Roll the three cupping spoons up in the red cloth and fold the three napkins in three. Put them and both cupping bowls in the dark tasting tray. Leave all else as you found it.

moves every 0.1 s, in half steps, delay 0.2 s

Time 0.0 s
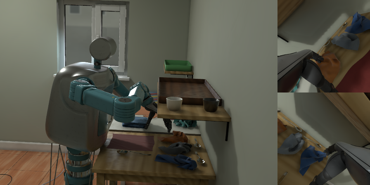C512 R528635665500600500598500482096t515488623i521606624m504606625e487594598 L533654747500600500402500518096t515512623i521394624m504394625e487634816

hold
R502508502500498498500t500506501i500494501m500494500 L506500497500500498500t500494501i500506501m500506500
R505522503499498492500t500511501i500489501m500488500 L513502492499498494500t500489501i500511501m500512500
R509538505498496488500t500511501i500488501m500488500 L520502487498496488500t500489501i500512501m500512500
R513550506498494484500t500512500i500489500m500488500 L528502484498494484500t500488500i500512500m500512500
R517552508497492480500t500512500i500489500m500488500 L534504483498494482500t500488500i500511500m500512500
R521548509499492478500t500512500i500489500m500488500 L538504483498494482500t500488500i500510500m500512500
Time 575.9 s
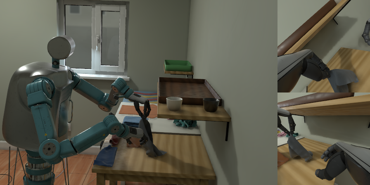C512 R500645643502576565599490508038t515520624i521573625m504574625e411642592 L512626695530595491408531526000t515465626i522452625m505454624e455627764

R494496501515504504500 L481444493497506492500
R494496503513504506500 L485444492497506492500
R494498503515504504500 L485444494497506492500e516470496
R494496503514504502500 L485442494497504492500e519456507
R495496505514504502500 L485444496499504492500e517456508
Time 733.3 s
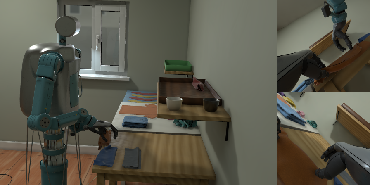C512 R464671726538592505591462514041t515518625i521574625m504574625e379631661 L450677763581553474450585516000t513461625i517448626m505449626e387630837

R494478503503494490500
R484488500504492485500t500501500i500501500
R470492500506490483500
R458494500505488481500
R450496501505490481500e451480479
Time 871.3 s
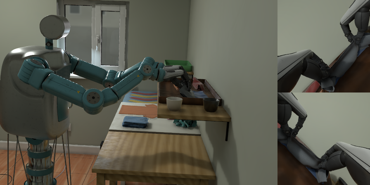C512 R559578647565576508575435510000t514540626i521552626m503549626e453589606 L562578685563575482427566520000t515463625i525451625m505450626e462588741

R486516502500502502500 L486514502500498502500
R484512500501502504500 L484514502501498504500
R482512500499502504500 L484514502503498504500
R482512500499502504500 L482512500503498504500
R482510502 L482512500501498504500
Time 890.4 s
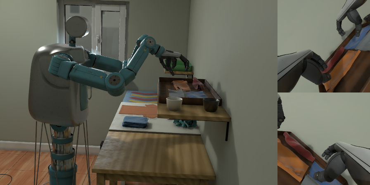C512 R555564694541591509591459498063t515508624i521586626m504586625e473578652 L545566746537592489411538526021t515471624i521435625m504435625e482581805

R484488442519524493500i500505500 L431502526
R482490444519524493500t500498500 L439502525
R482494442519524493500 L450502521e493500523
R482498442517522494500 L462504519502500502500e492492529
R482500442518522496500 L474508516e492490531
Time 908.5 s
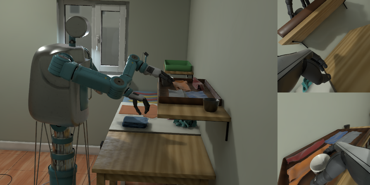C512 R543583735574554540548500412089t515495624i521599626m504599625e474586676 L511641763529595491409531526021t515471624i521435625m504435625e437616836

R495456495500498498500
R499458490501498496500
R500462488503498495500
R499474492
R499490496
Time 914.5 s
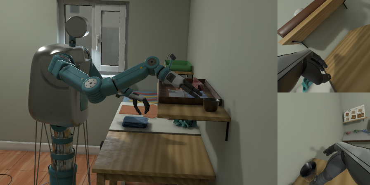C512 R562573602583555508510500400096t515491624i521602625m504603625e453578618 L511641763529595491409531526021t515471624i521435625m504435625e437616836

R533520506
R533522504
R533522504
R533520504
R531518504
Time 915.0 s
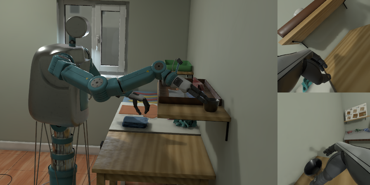C512 R571578603583555509510500401096t515491624i521602625m504603625e459578625 L511641763529595491409531526021t515471624i521435625m504435625e437616836

R529518504
R525516503
R519512503
hold
R502502500
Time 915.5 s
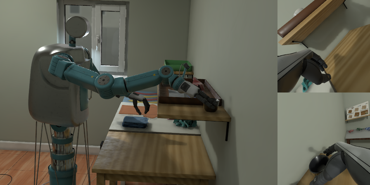C512 R578583604583555509510500401096t515491624i521602625m504603625e465576632 L511641763529595491409531526021t515471624i521435625m504435625e437616836

hold
hold
hold
Rt500507501i500496500m500495500
Rt500513501i500491500m500489500
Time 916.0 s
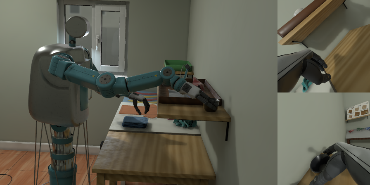C512 R580584604583555508510500400096t515491624i521602625m504603625e466575633 L511641763529595491409531526021t515471624i521435625m504435625e437616836

Rt500513500i500491500m500488500
Rt500509500i500494499m500488500
Rt500509500i500493499m500488500
Rt500512500i500491500m500488500
Rt500501500i500490500m500493500
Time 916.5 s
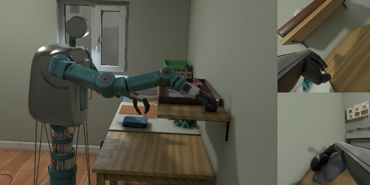C512 R580584605583555508510500400070t515505625i521592626m504590625e466575633 L511641763529595491409531526021t515471624i521435625m504435625e437616836

Rt500497500i500489500m500501500
Rt500504500i500501500m500499499
Rt501513500i500501500m500498499
Rt501518499i500498499m500495499
Rt501514499i500494499
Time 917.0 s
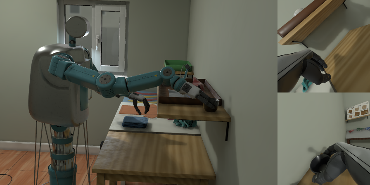C512 R580584604583555508510500400063t515505625i521582626m504583626e466575633 L511641763529595491409531526021t515471624i521435625m504435625e437616836

Ri500492499m500493499
Ri500492500
hold
Ri500493500
hold
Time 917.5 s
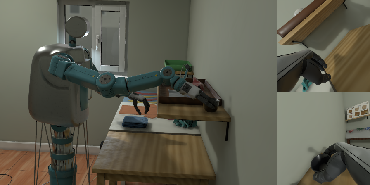C512 R580584604583555508510500400060t515509625i521584625m504584625e466575633 L511641763529595491409531526021t515471624i521435625m504435625e437616836

R500496500
R500488500
R498476500
R496468501
R494462501
R492464503
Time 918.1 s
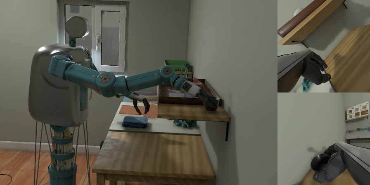C512 R580582605583555508510500400060t515509625i521584625m504584625e466574633 L511641763529595491409531526021t515471624i521435625m504435625e437616836

R490466503
R487466506
R485466508e488492486
R485474508
R489480508500498500500
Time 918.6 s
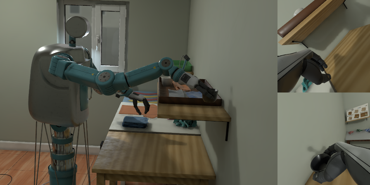C512 R578574605583555508510500400060t515509625i521584625m504584625e466572632 L511641763529595491409531526021t515471624i521435625m504435625e437616836

R493492505
R498496502
hold
hold
hold
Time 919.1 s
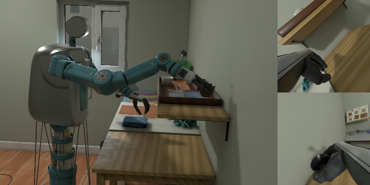C512 R575569607583555509511500401060t515509625i521584625m504584625e464571629 L511641763529595491409531526021t515471624i521435625m504435625e437616836

R493498511
R485496524500498500500
R479496537500496500500
R474496544500496500500
R471494552500496500500
R470494561500494500500t499513499
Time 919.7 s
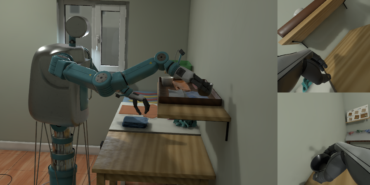C512 R573568610583554510511500401060t515509625i521584625m504584625e463573628 L511641763529595491409531526021t515471624i521435625m504435625e437616836

R471496565500492500500e491512491
R471498567500492500500e491510493
R471500567500492502500
R473500568500492502500
R475500568500490500500
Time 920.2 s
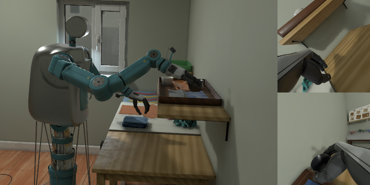C512 R565567627583554514517500401060t514509625i521584625m504584625e460578625 L511641763529595491409531526021t515471624i521435625m504435625e437616836

R477502570500490500500
R477500568500490502500
R477500570500492502500t502513499e508504511
R477502570500492500500e510504513
R479500569500490500500e510506517
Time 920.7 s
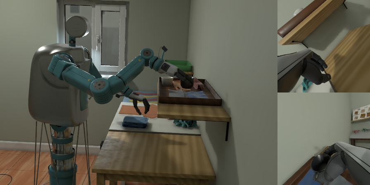C512 R558567645581554521525500403060t514509625i521584625m504584625e460581628 L511641763529595491409531526021t515471624i521435625m504435625e437616836

R479500569500490500500e511506521
R480500571500490500500e513504522
R480502571500490502500e515504524
R482502571500490502500e516504528
R482500571500492500500e516504530
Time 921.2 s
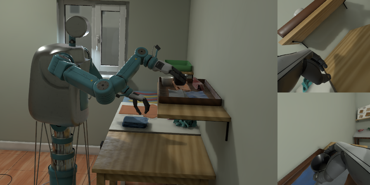C512 R552567664580554527532499405060t515509624i521584625m504584625e463582632 L511641763529595491409531526021t515471624i521435625m504435625e437616836

R480502571500492500500e517504532
R482504573500492500500e517504534
R482504575500490500500e517502536
R482506573500490500500e515502538
R484506571500492500500e513504539
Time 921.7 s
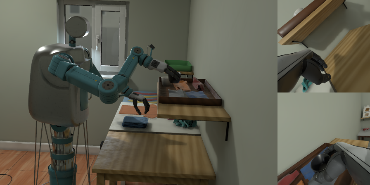C512 R547568683577555533540500408060t515509624i521584625m504584625e467584640 L511641763529595491409531526021t515471624i521435625m504435625e437616836

R487508564502492500500e511504539
R488510560500492500500e511504533
R491514550500494500500
R492516542500496500500
R494524533500496502500
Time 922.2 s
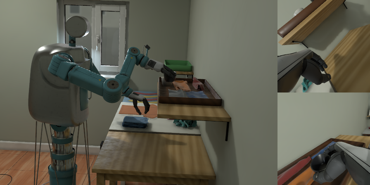C512 R543570701574554539547500411060t515509624i521584625m504584625e471585650 L511641763529595491409531526021t515471624i521435625m504435625e437616836

R496526527
R497524519500498500500
R498520514
R499512508
hold
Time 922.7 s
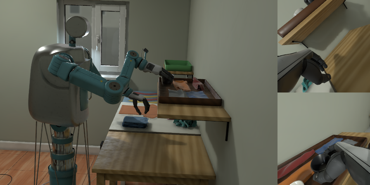C512 R541576710573555541549500413060t515509624i521584625m504584625e471588655 L511641763529595491409531526021t515471624i521435625m504435625e437616836

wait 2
R500500500
R500504500
R500506500
R500508498
R500508500
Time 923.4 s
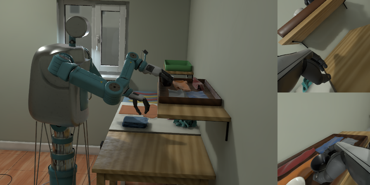C512 R541578711573555541549500413060t515509624i521584625m504584625e471589655 L511641763529595491409531526021t515471624i521435625m504435625e437616836

R500508500
R500506500
R500506500
R498506500
R500506500
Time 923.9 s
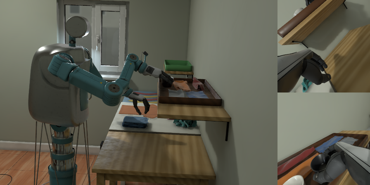C512 R541580711573555541549500413060t515509624i521584625m504584625e470590655 L511641763529595491409531526021t515471624i521435625m504435625e437616836

R500506500
R500506500
R500506500
R500506500
R500508500e499498494
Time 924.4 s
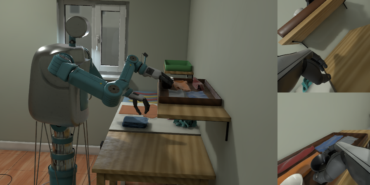C512 R541581711573555541549500413060t515509624i521584625m504584625e470591655 L511641763529595491409531526021t515471624i521435625m504435625e437616836

R500508500
R500506498
R500508498
R500500500
Rt498513499m501494499
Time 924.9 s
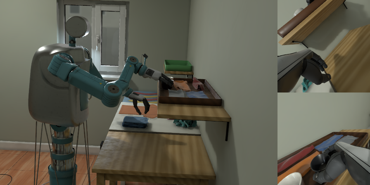C512 R541583711573554541549500413060t516509624i521584625m504584625e469591654 L511641763529595491409531526021t515471624i521435625m504435625e437616836

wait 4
Rt500511500i499495500m500495500
Rt500504500i500498500m500498500
Rt500499500i500501500m500501500
Rt500499500i500501500
Rt500498500i500502500m500502500
Rt500498500i500502500m500502500
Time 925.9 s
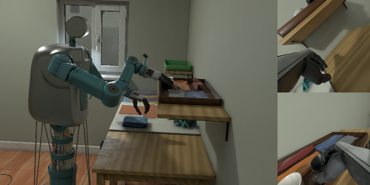C512 R541583711573555541549500413063t515507624i521586625m505585625e469591654 L511641763529595491409531526021t515471624i521435625m504435625e437616836

Rt500495500i500505500m500505500
Rt500491500i500510500m500510500
Rt500490500i500511500m500511500
Ri500507500m499508500
hold
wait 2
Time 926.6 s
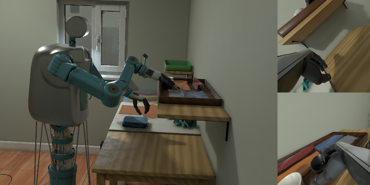C512 R541583711573555541549500413087t515495624i521598626m505598625e469591654 L511641763529595491409531526021t515471624i521435625m504435625e437616836

hold
R496488499 Lt500505500i500495500m500495500
R494474497502500498500 Lt500511500i500489500m500489500
R491460495503498495500 Lt500515500i500485500m500485500
R489452491503498494500 Lt500517500i500483500m500483500
R487448482503498494500 Lt500518500i500483500m500483500
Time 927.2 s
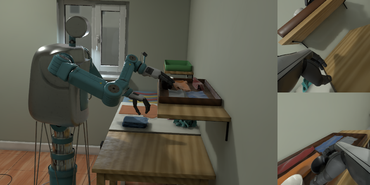C512 R540579711573554542549500413089t515495624i521599626m504599625e470590654 L511641763529595491409531526035t515478625i521428625m504428625e437616836

R486448474505498491500e500482474 Lt500518500i500483500m500483500
R483458462505500493500 Lt500518499i500485500m500483500
R482468454503502495500 Lt500515498i500489500m500485500
R480476446501504496500 Li500492499
R480478440501504496500
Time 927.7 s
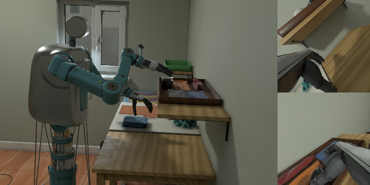C512 R537567704576547544550500414089t515495624i521599626m504599625e470587649 L511641763529595491409531526091t515506624i521400625m504400626e437616836

R479482434502504498500e477498449
R479486432502504498500e473496447
R477490435502506498500e471500450
R477492439502506498500e471502453
R477492439502506498500
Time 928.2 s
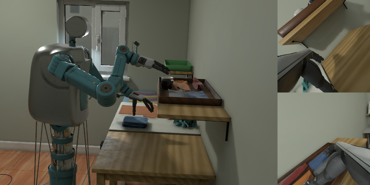C512 R531562687579544542547500412089t515495624i521599626m504599625e465586637 L511641763529595491409531526096t515512623i521396625m504394626e437616836

R477492439500506498500
R478492441500508498500
R476494441500508500500
R476494441500506500500e462494457
R475494439500506500500e457492455
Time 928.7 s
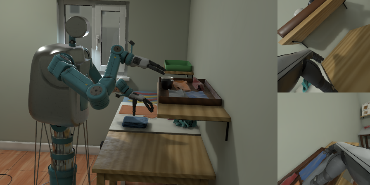C512 R525560671582542538542500409089t515495624i521599626m504599625e456587626 L511641763529595491409531526096t515512623i521396625m504394626e437616836

R475494439502508498500e456494458
R476494441502508498500e452494460
R474496441500506500500
R474496443500506500500
R476498447500506500500
